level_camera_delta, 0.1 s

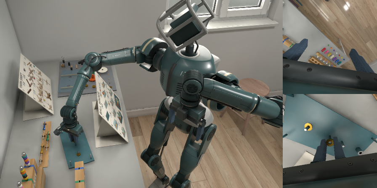R -349 1092 942, 0 100 0, -90 0 44, 19. L 169 685 653, 0 100 0, 71 0 -71, 110. Base. Camera 1932, 1 63 78, 100 -2 0

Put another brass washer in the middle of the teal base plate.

R500506500500500500482 L500500500 B500500500
